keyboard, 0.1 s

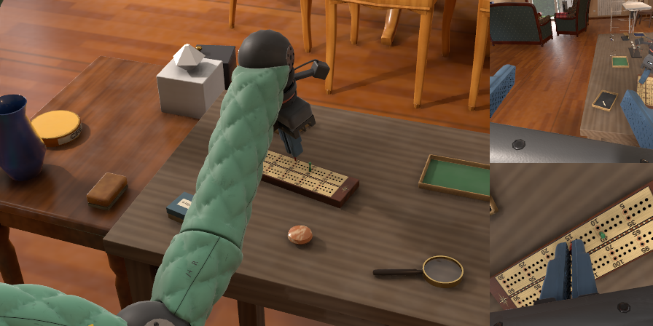R 37 821 1165, 19 97 17, 61 2 -79, 3. L -319 565 1513, 98 7 -19, -20 30 -93, 110. Camera 875, -4 59 81, 100 6 0

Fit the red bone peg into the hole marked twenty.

R> a4 r1 w3 x3
